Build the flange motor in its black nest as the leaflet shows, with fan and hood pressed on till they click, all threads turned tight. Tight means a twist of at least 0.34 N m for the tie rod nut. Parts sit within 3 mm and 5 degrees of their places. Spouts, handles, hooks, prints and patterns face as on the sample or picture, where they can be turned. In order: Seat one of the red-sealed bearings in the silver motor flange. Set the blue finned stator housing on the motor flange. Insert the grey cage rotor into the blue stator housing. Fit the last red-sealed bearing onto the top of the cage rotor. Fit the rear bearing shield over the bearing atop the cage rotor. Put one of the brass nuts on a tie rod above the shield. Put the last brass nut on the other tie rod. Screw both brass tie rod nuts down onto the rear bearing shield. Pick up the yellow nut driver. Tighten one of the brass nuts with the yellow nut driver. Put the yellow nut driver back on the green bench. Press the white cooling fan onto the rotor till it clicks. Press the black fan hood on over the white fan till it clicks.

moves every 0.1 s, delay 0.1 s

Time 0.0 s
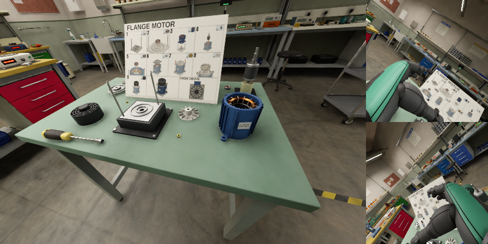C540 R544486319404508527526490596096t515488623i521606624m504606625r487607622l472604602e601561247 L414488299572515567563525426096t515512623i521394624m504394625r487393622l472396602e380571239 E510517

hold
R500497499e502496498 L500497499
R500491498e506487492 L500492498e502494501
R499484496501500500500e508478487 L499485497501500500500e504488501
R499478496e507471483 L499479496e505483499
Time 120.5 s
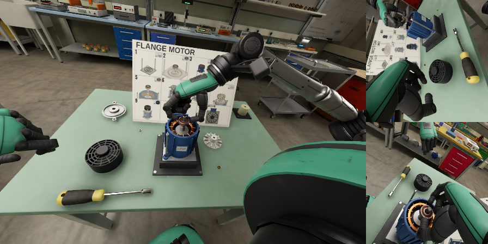C544 R505558312493598480400492496020t517523607i517571608m506543574r490540566l479540559e607537295 L429565284483593534411500455012t517472606i518434608m507456574r490460566l479461560e388568198 E467532

R500499500499500499500
R500497500498500497500
R500495500496500496500
R500495500496500496500
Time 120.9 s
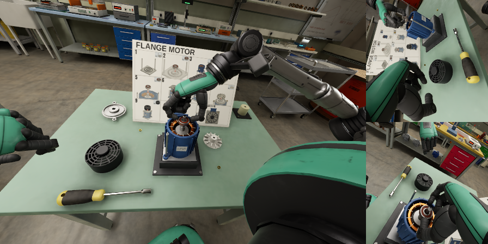C544 R505557312496597477400495496020t517523607i517571608m506543574r490540566l479540560e606534296 L429565284483593534411500455012t517472606i518434608m507456574r490460566l479461560e388568198 E467532

R500496500497499496500
R500496500497499497500
R500497500498500498500
hold
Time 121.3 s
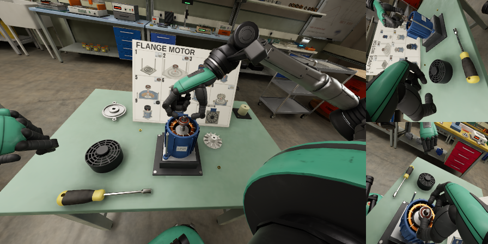C544 R506555312501596473400500496020t517523607i517571608m506543574r490540566l479540560e604530298 L429565284483593534411500455012t517472606i518434608m507456574r490460566l479461560e388568198 E467532

hold
R501500500t500503500i500497500
Rt500505500i500495500
Ri500495500
Ri501495500
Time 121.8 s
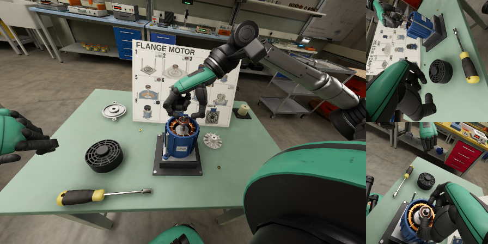C544 R506556312501596473400500496015t517526607i517568608m506543574r490540566l479540560e604530298 L429565284483593534411500455012t517472606i518434608m507456574r490460566l479461560e388568198 E467532

Rt500502500i501495500
hold
Rt500502500i500497500
Rt500503500
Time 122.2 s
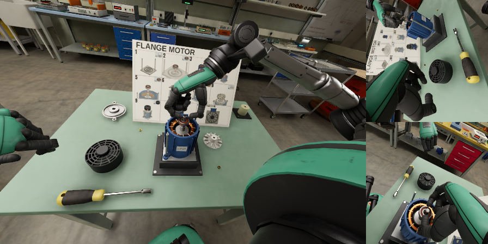C544 R506556312501596473400500496010t517528607i518563608m506543574r490540566l479540560e604531298 L429565284483593534411500455012t517472606i518434608m507456574r490460566l479461560e388568198 E467532

Rt500503500
Rt500500499i500498499
R500500500t501502498i501495498m500500498r500500498l500500498
R500503500t500499500i500499500m500500501r499500500l500499500
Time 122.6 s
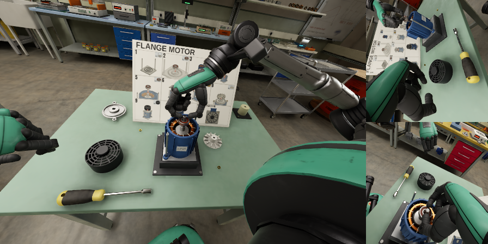C544 R506556312501596473400500496006t517531606i518561607m506543573r490540566l479540559e604530298 L429565284483593534411500455012t517472606i518434608m507456574r490460566l479461560e388568198 E467532

R500506500t500502499i500498499m500501500r500500499l500500499
R500508499t500501501i500502501m500500502r500500501l500500501
R500508499
R500508500t500500501i500502501m500500501
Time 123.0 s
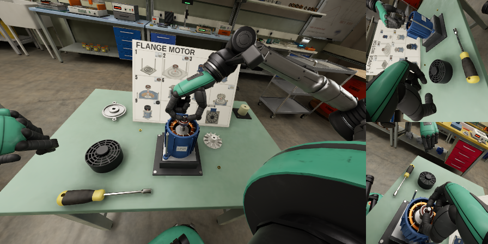C544 R506558312501596473400500496003t518533605i519560607m506543574r490540566l479539559e604532298 L429565284483592534411500455012t517472606i518434608m507456574r490460566l479461560e388568198 E467532

R500511500i499502501
R500514500t499498502i499503502
R501516500
R501519500t499497504
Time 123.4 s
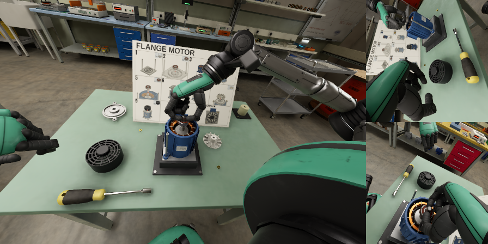C544 R505559313500596473400499496003t519534604i519560605m506544574r490540566l478539560e605532298 L429565285483592534411500455012t517472606i518434608m507456574r490460566l479461560e388568198 E467532

R501519500t498497504i498504504
R501516499
Rt497496505i498505505
hold
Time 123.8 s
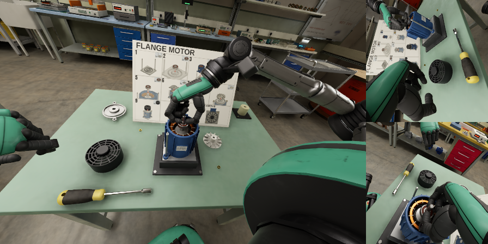C544 R505562313500596473400499496002t518534604i518560605m506544574r490540566l478539560e605533298 L429565285483592534411500455012t517472606i518434608m507456574r490460566l479461560e388568198 E467532

Rt497495505
Rt497494506i498506506
R501510500t497490506i497510506
R501504500t497489506i497512506
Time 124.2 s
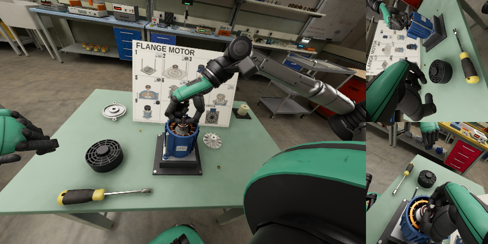C544 R505561313500596474400499496003t517534606i518560607m506544574r490540566l478539560e605533298 L429565285483592534411500455012t517472606i518434608m507456574r490460566l479461560e388568198 E467532

R501496500t498488505i497512505
R500484500t499490504i498510504
R500472499t499494501i499503500
R500470499t501503497i501495497
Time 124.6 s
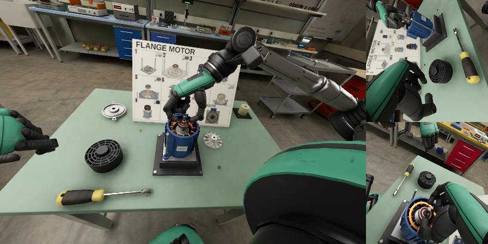C544 R506555312501596473400500496021t515522610i516572612m506544574r490540566l478539560e604530298 L429565284483593534411500455012t517472606i518434608m507456574r490460566l479461560e388568198 E467532

R500478499t502506496i502493496
R500489500i501495497
hold
hold
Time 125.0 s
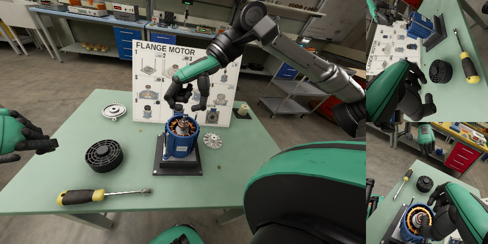C544 R506549312501596473400500496012t517528607i518566608m506544574r490540566l478539560e603528299 L429565284483592534411500455012t517472606i518434608m507456574r490460566l479461560e388568198 E467532

Ri500499500
R500499499 L500499500
R500494499e501493498 L500493499e500492498
R501485499501500501500e502480496 L501485499e501482496
R501476498e503467493 L501476499501500501500e502473494
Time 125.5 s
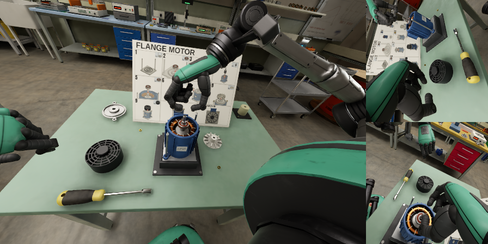C544 R505548313501596473400500496011t517528606i518565608m506544574r490540566l478539560e603526298 L428565285483593534411500455012t517472606i518434608m507456574r490460566l479461560e388566198 E467532

R501473498e502461493 L501473498e503471496
R500476499e501461494 L500475499e503473496
R500479501e501463494 L500479501e504476496
R499481502e500463494 L500482501e505476495
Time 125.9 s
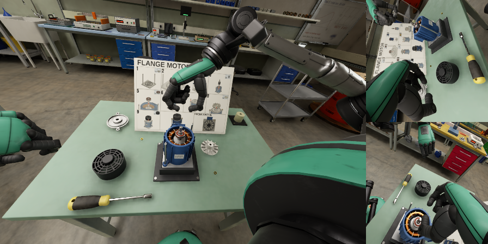C541 R502549317500596474400499495011t517528606i518565608m506544574r490540566l478539560e601521301 L425565289482592535411500455012t517472606i518434608m507456574r490460566l479461560e387566201 E467532

R499485502e500463494 L500486501499500499500e505478493
R500494501499500499500e499474496 L499494500e504485494
R500500500e499489499 L499500500
hold
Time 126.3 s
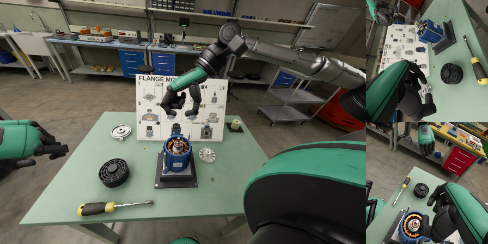C539 R500553321501596473400500495011t517528606i518565608m506544574r490540566l478539560e598519303 L423570293483593534411500455012t517472606i518434608m507456574r490460566l479461560e386568202 E467532

hold
hold
hold
B499502495
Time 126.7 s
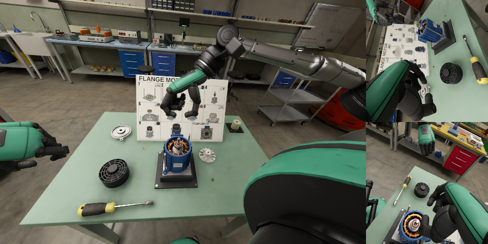C540 R500553321501596473400500495011t517528606i518565608m506544574r490540566l478539560e598518303 L423570292483593534411500455012t517472606i518434608m507456574r490460566l479461560e386568201 E467532

B498505483
B496510467
B494514453
B493518442
